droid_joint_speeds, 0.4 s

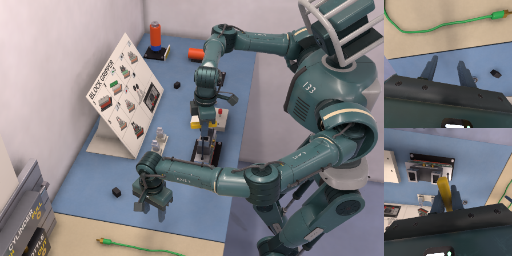R joints 97 3 -83 82 -85 99 -107, 429 63 210, 1 0 -100, -13 99 0, 15. L joints 95 38 -106 64 99 -80 81, 581 299 90, -1 0 -100, 83 -56 -1, 46. Torso joints 408. Base. Camera 498 1096 1161, -2 -74 -67, -100 2 2

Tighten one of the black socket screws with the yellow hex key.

[0.02, 0.00, -0.02, 0.01, 0.02, -0.02, 0.22, 1.00, 0.00, 0.00, 0.00, 0.00, 0.00, 0.00, 0.00, 0.58, 0.002, 0.000, 0.000, 0.000]
